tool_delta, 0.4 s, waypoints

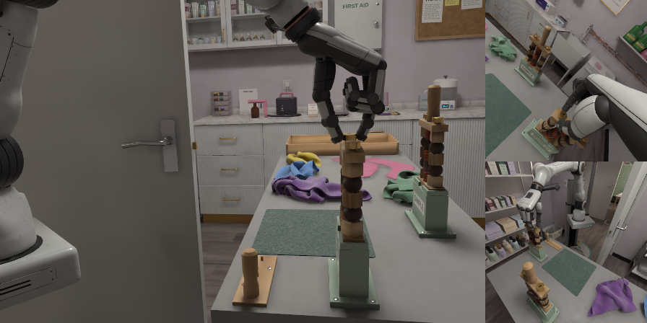R 190 105 739, 3 100 0, 100 -3 4, 12, tips 20 43 177, 22 88 179, 10 64 99, -14 59 88, -30 58 80. Base. Camera 1187, -1 20 98, 100 5 0

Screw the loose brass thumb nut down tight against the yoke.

R500500500500500500494t484505500i517495500m500500500r500500500l500500500 B500500500
